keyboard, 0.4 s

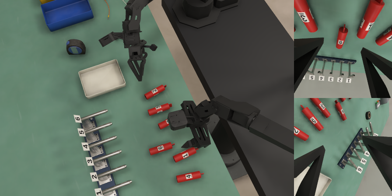R -54 787 431, 6 68 -73, -2 -73 -68, 66. L 74 890 255, -47 86 -19, 28 -6 -96, 66. Camera 976, -4 91 41, 100 4 0

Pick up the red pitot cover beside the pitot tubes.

L> a11 f23 s3 i1 q3 j1
